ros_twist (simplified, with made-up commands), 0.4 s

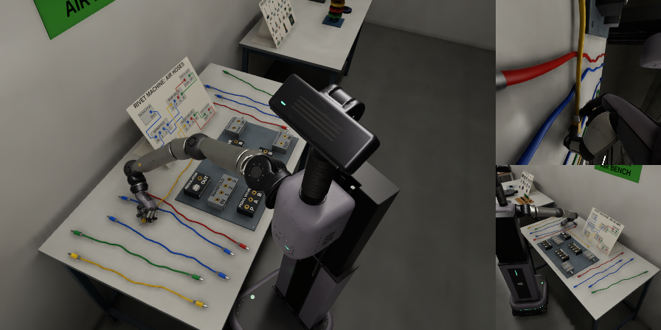R 386 -443 3, 58 34 -74, -51 86 0, 3, tips 15 26 90, 16 46 92, 5 37 54, -9 35 48. Base. Camera 493 299 1118, -40 -52 -76, -82 57 4

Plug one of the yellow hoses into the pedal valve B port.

twist: {linear: {x: 0.000, y: 0.004, z: 0.113}, angular: {x: -0.35, y: -0.16, z: 0.06}}
gripper: {position: 0.000}
thumb: {thumb_x: 0.000, thumb_y: 0.000, thumb_z: 0.000}
index: {index_x: 0.000, index_y: 0.000, index_z: 0.000}
middle: {middle_x: 0.000, middle_y: 0.003, middle_z: -0.002}
ring: {ring_x: 0.000, ring_y: 0.002, ring_z: -0.003}
cmd_vel: {linear: {x: 0.000, y: 0.000}, angular: {z: 0.000}}
